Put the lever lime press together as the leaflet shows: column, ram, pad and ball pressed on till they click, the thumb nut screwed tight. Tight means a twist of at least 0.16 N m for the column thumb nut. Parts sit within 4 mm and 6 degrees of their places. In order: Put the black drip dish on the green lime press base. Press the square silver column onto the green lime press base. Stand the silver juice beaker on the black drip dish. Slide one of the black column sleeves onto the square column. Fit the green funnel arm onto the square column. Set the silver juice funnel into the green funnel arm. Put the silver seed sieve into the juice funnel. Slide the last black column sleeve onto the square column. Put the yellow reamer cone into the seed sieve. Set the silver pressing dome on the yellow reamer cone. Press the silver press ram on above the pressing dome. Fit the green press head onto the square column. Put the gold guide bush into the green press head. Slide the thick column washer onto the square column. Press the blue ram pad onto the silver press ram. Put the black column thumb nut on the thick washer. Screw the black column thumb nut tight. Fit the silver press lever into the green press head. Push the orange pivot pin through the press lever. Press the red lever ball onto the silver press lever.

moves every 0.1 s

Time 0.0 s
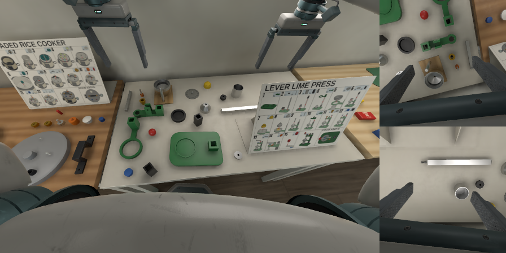C558 R593580375500600500400500504128e639524303 L445568359500600500400500504128e375514313

R500499499 L500499499
R500497499 L500497499
R500492499e498494502 L500493499e501494502
R500485499e498487502 L500485499e501487502
R500477499e498478502 L500477499e501479501
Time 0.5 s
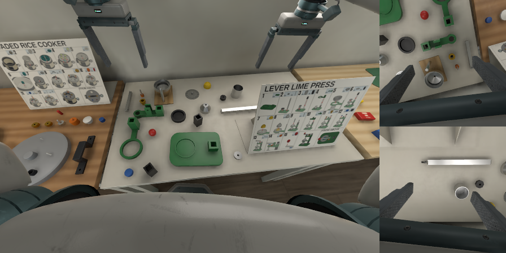C558 R594580375500600500400500504128e639524303 L445568359500600500400500504128e375514313

R500470498e498474502 L499470498e502474501
R499466498e497472502 L499466498e502472501
R499467499e497472503 L500467499e502472502
R499469499e498472503 L500469499e502472502
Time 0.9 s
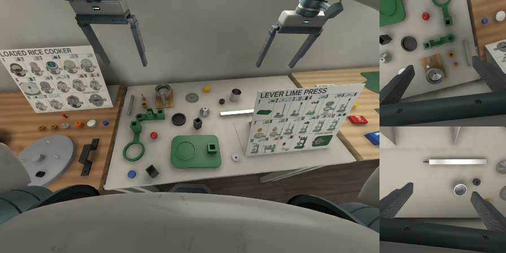C558 R594578375500600500400500504128e639523303 L445566359500600500400500504128e375513313

R500469499e498471503 L500469499e502471502
R500469499e498471502 L500470499e501471502
R500469499e498471502 L500470499e501471502
R500469499e498470502 L500469499e502471502
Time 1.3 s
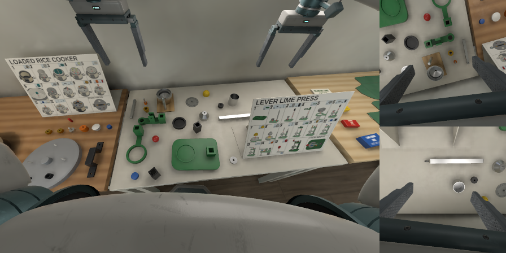C558 R594578375500600500400500504128e639523303 L445566359500600500400500504128e375513313

R500471499e498472502 L500471499e501472502
R500471499e498472502 L500471499e501472502
R499470499e498472502 L500470498e501472502
R499469499e498471502 L499469498e501471501
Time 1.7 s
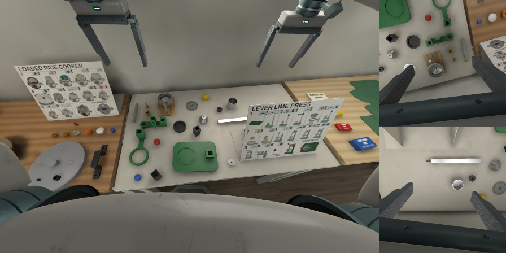C558 R594579375500600500400500504128e639522303 L445566359500600500400500504128e375512313

R499470498e498472502 L499470498e501472501
R500473498e498474502 L499473499e501474502
R500480498e499478502 L500480499e501478502
R500488499
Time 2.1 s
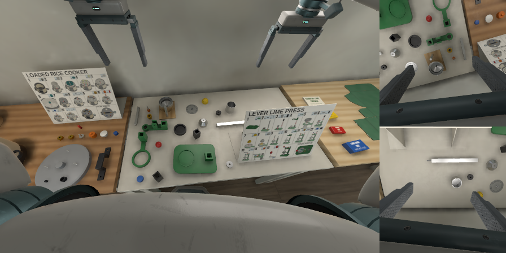C558 R593579375500600500400500504128e639524303 L445567359500600500400500504128e375513313

hold
hold
hold
hold
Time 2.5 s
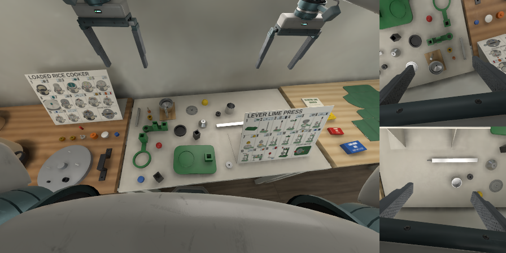C558 R593580375500600500400500505128e639524303 L445568359500600500400500504128e375514313

hold
B499497503
B498489512
B496478525
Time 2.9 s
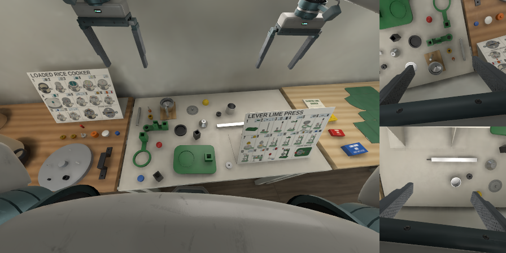C558 R594580374500600500400500504128e640524301 L445568359500600500400500504128e376514314

B495466538
B493455549
B492446559
B491439567
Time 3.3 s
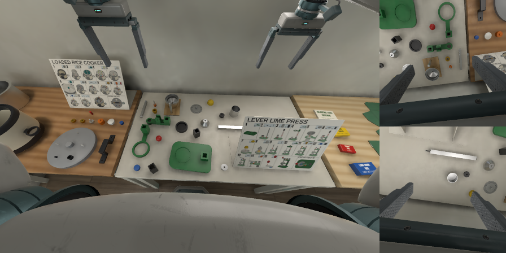C558 R594580374500600500400500505128e639524300 L445568359500600500400500504128e374513317

B492435572
B492432575
B492433575
B492435572
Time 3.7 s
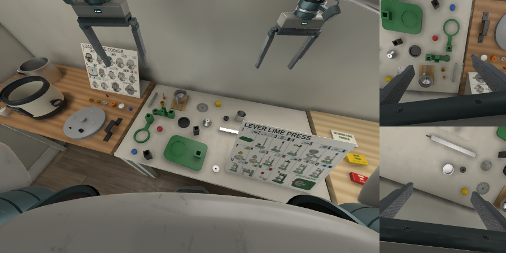C558 R593580375500600500400500504128e638524301 L445568359500600500400500504128e374514317

B492440567
B492447560
B493456550
B495466538
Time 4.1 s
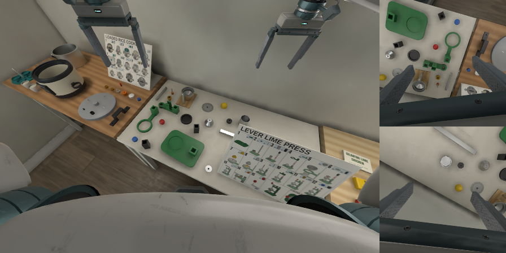C558 R593580375500600500400500504128e637524302 L445567359500600500400500504128e373514315

B496477526
B498489513
hold
hold
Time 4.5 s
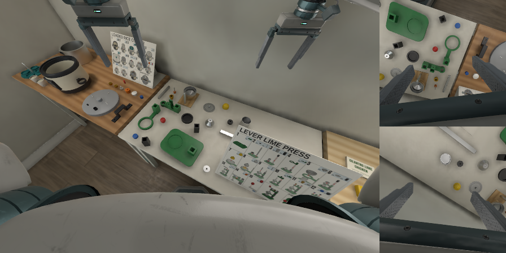C558 R593580375500600500400500504128e638524303 L445568359500600500400500504128e374514313

hold
hold
hold
hold
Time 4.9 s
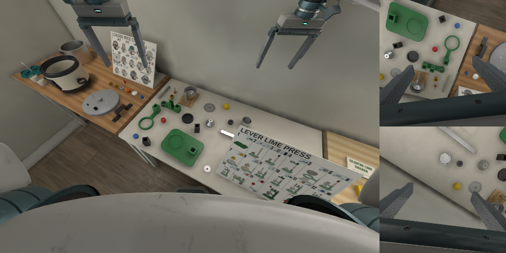C558 R593580375500600500400500504128e639524303 L445568359500600500400500504128e374514313

hold
L499499499
hold
hold
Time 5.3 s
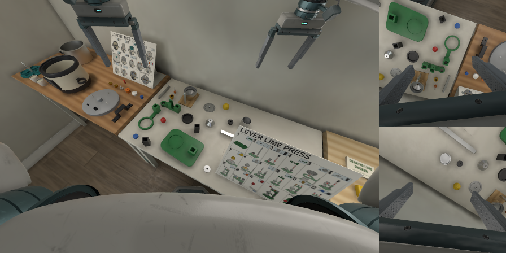C558 R594580375500600500400500504128e639524303 L445568359500600500400500504128e375514313

hold
R499505495499504500460 L506509500500496500478
R497512492499509500460 L512520502500492500500
R495522487497516500460 L521536505500486500500
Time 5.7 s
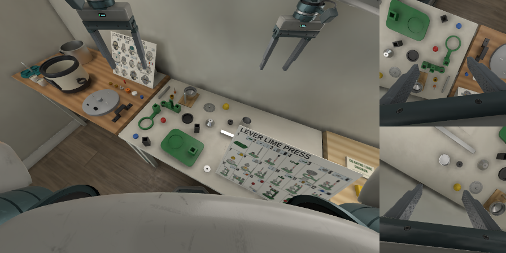C558 R593582373500600499400500510087e639524303 L447571359500600500400500500106e375514314

R494530483497521501460 L528547507500482500500
R493535480496525501471 L533556508500479500500e523519525
R493537479496526502500 L535559508500477500500e526520526
R492537478495527502500 L536560508501477500500e528523527
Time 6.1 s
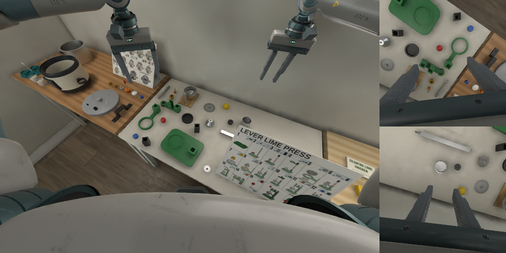C558 R591591368499600496405500532044e641529302 L456586362500600499402499480106e381519320

R491537478496527502500 L536561509501476500500e530525527
R491537478496527502500 L536561509501477499500e532528527
R490537479496527503500 L536562509501476499500e533530526
R491537479496527503500 L536561509501477499500e535531525
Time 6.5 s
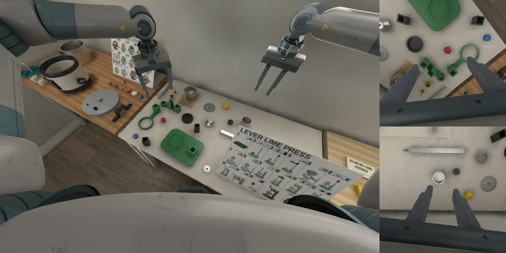C558 R588605361494599492421500561044e644534300 L468608365499600500412499453106e391527329

R491537479496527504500 L535561509501476500500e537532524
R490537479497527504500 L536561509501477500500e537535522
R490537480497527504500 L535561509501476500500e538535520
R490537480497527504500 L536561508501476499500
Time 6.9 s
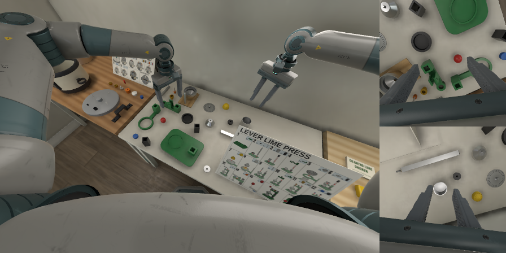C558 R585617355487599491442500581044e647539296 L480627368499600500427499432106e402537336

R490537480497527504500 L535561508500476499500
R490537481498527504500 L535561509501477499500
R490537481498527504500e510517488 L535560509501477500500
R490537481499527505500e508517487 L533557508501478500500
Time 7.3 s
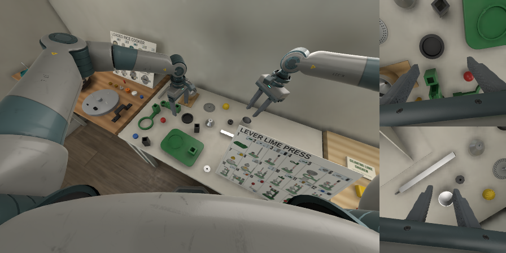C558 R582629350481598493468500595044e650545292 L491646371499600499447499415106e415549340

R490537480499527505500e510516485 L530552508501480500500
R490536481500527505500 L524541506501484499500
R490536481500527505500 L517530504501489499500
R490536482500526505500 L509517502501493499500
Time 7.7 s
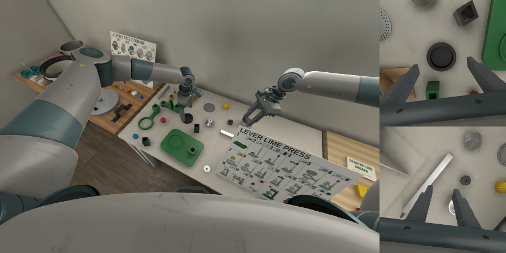C558 R579641344475597499497500600044e653550287 L498660373500600499462499408106e425560342

R490536482500526505500 L504508500
R490537482500527505500
R491537482501527505500
R491535483501526504500
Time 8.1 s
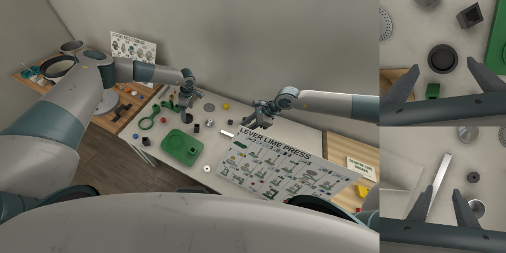C558 R577653339471595508526500597044e656557282 L499661374500600500464500407106e427561342

R492532484502524504500
R493525487501519503500e502514493
R495518490501514503500e501510495
R497510494
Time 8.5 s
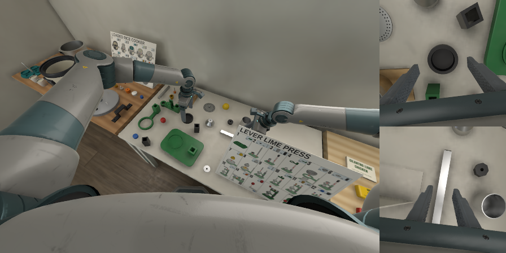C558 R575661336470594515545500589044e657562279 L499661374500600500464500407106e427561342

hold
hold
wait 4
R498498499 L499498498
hold
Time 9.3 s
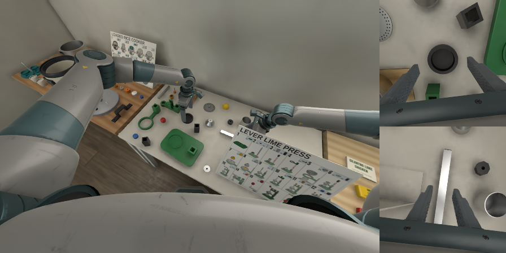C558 R575662335469594515546501589044e657562278 L499661374500600500464500407106e426561342

hold
hold
hold
L498507499
L498515500
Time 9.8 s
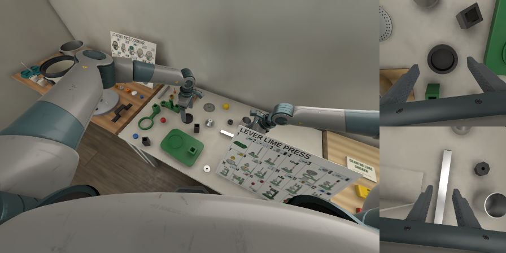C558 R575662335469594516546500589044e657562279 L499661374500600500464500407106e426561342

L498523499
L499526499
L499524499
R499499498 L499520499
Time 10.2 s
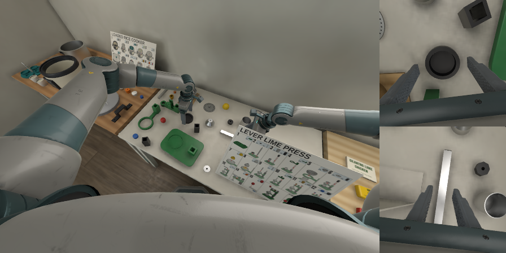C558 R575662335469594516546500589044e657562279 L499669374500600500464500407106e428566341

L499513499
hold
hold
hold
hold
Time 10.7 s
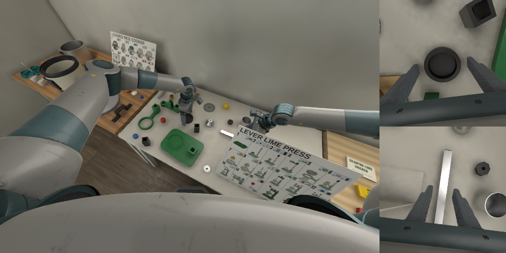C558 R575662335469594516546500589044e657562279 L499672374500600500464500407106e428568341

L499499499500500500460
L499499499500500500460
L499499499500500500460
L499499499500500500490
L499497499500500500490
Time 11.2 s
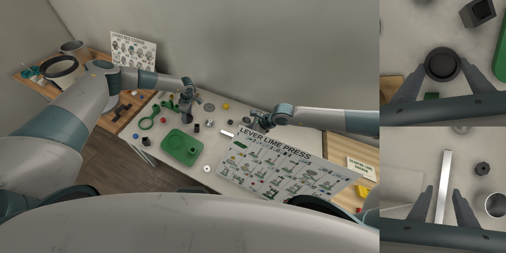C558 R575662335469594516546500589044e657562278 L499672374500600500464500407078e428568341

L499489497500500500490
L497478494500499500500
L492468481500494500500
L486464467500488500500
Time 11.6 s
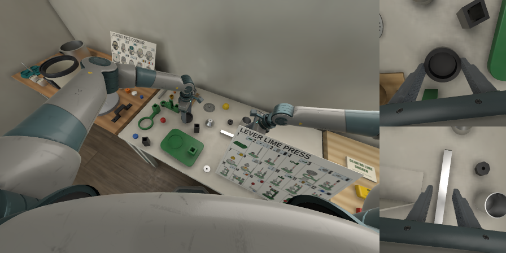C558 R575662335469594515546501589044e657562278 L498667372500600500465500406078e426565341

L481466453500482500500e467475497
L478470445499478500500e465477495
L476477440499476500500
L475483438499476500500
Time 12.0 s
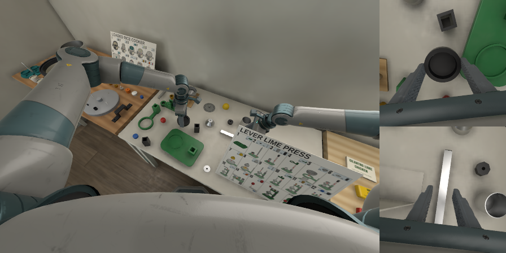C558 R575662335469594516546500589044e657562279 L493658360500600501482501402078e415558340

L475491436499476500500
L475497436499476500500
L477506441499478500500
L479513449499482500500
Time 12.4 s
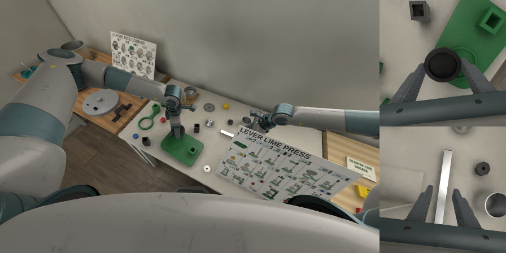C558 R575662335469594516546500589044e657562279 L486656340500600501508501400078e405558337

L486518464
L492518479499494500500e497515496
L496513491e501507499
Le502503500
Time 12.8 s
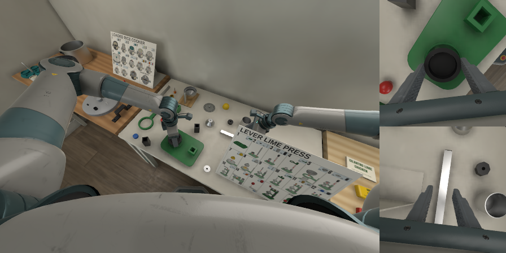C558 R575662335469594516546500589044e657562279 L481662329500600499521499402078e402563335

L499503498
hold
hold
L499499499
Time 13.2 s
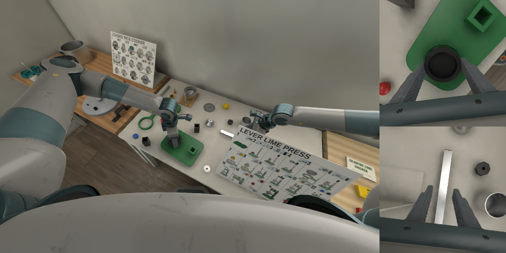C558 R575662335469594515546500589044e657562279 L481662329500600499521499402078e402564335

R499500500
R498506501 L499503500501500500500
R495514502 L499506500
R493521502 L499509499
R493524503 L499509499
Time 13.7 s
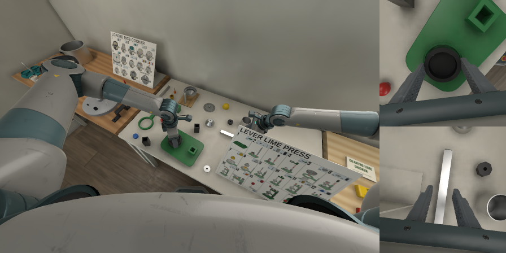C558 R574665336469594515546501589044e656564280 L481664329500600500521500402078e403565335

R493522503501500499500 L499508499
R494518502 L499507499
R496511501 L499505499
hold
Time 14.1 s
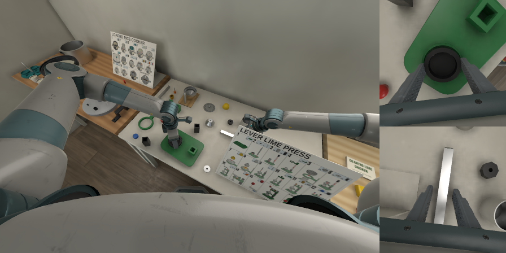C558 R572672337470594516546500589044e654568283 L481667329500600500521500402078e403567335

hold
hold
hold
R499499499500500500460 L500501499500500500515
R499499499500500500460
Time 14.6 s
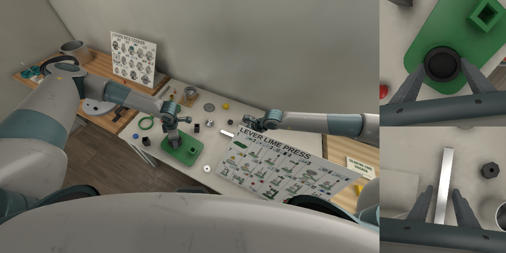C558 R572672337470594516546500589035e654569283 L481667329500600500521500402080e403567335

R499499499500500500465
L499499500
R499492500 L499492499
R498481502 L499482499
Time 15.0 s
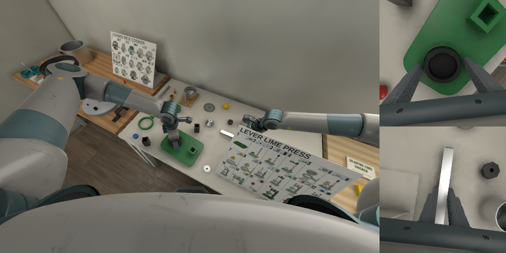C558 R572672337470594516546500589019e654569283 L481667329500600500521500402093e403567335

R497469507499503498500e498486508 L494472506501497499500
R495462513497508494500e492483519 L486466517502493496500
R494460519494513490500e483480533 L477469530502488493500
R493462523491516486500 L470477540503483490500
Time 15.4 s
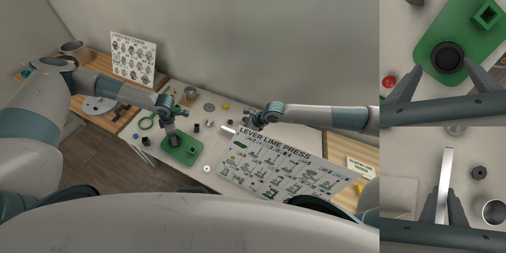C558 R571663340475596515552500585019e652564287 L478658333503600502527501404093e396561333

R492464524490518485500 L466486546504480489500
R492466524489519485500 L464492548505478489500e452495471
R492467524488520486500 L464494549506478489500
R491467522487520486500 L464496550507478489500
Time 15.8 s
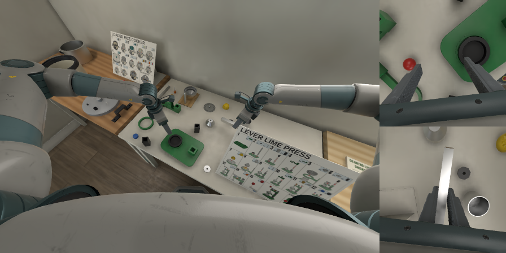C558 R569652348493599507568500573019e643558301 L468654348514599507548500412093e381559324

R489466521486519487500 L463497550508478489500
R486465519486519487500 L463498550508478490500
R483465516486519488500 L462498550509478491500e475504477
R479466512485519489500 L462498551510478491500
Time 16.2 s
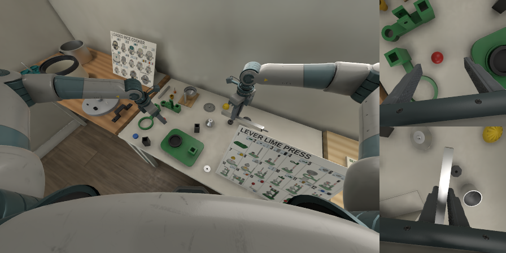C558 R566642354506599491582500557019e630552314 L457654364521596519567500426093e371560315

R475467507485519491500 L463498550510478492500
R470469501484519492500 L465498546510480493500
R467472494483519492500 L471497539509483494500
R464475488483519493500 L477497530507487496500
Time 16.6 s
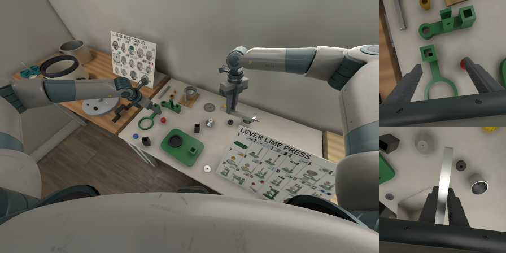C558 R557633356512595472592500538019e616549324 L446653379523591534582500443093e366562309

R463480481482520494500 L485498519505491497500
R463484476482520495500
R463488472482520496500
R464491470482519497500
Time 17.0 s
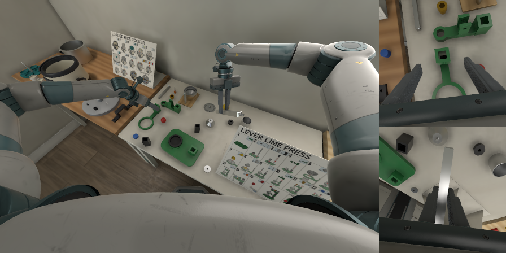C558 R546628350509587452598499517019e605550330 L442653384523589539586500449093e365563308

R464494468482519499500
R465496466481519500500e486518504 L501499499
R466498465481519501500
R467499465481520501500
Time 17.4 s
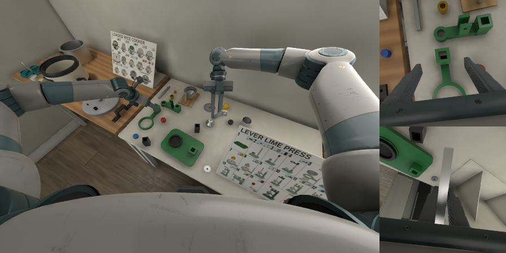C558 R536626341500578437600500499019e600555331 L442653384523589539586500449093e364563308

R468500464481520502500
R468501464481520503500
R468501464481519505500
R468502465482519506500
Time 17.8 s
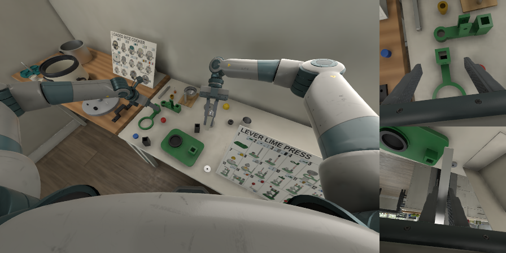C558 R524627329481561423597499475019e602563330 L442653384523589539586500449093e365563308

R468501465482520507500
R468501465483520507500
R469503467484519508500
R470507469486517508500
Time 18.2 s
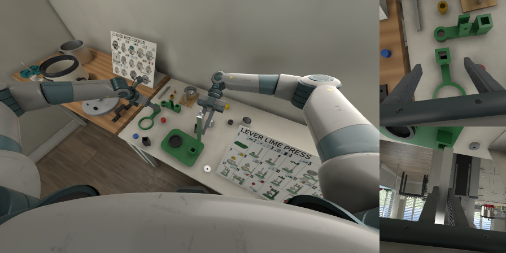C558 R513628318461545420590499456019e607573325 L442653384523589539586500449093e364563308

R475512474489513506500
R484517482493508504500
R492516490
R497511495
